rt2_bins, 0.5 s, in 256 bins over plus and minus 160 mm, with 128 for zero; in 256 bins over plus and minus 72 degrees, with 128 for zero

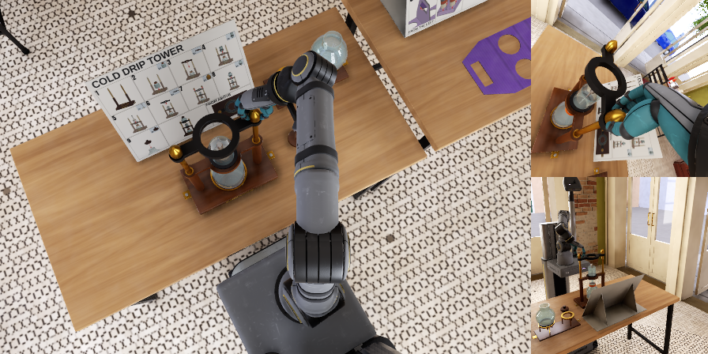R 450 -75 374, 0 0 -100, 58 81 0, 18, tips 13 25 104, 19 56 105, 3 56 105. Base. Camera 136 74 1210, 21 -12 -97, -48 -88 0

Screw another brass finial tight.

0 128 129 127 128 128 52 245 128 131 126 127 125 127 128 127 128 128 128 128
